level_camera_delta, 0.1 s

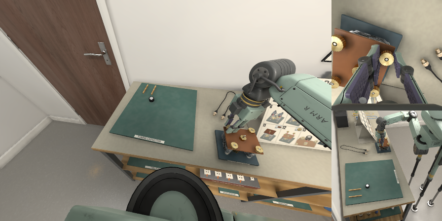R 279 397 270, 0 100 0, -14 0 99, 24. Base. Camera 494, 0 74 67, 100 0 0

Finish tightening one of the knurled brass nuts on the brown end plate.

R501500500500517500489 B500500500
